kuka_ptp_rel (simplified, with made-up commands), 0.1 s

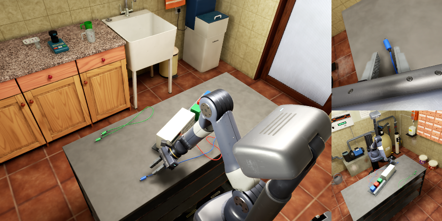R joints -10 48 107 -97 -52 -148, 417 251 906, 3 79 -61, 100 -5 -1, 31. Torso joints 535. Base. Camera -198 502 1929, 65 -32 -69, -43 -90 2

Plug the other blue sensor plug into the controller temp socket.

PTP_REL {A1 -0.53, A2 0.26, A3 -0.14, A4 0.55, A5 0.24, A6 -0.11}
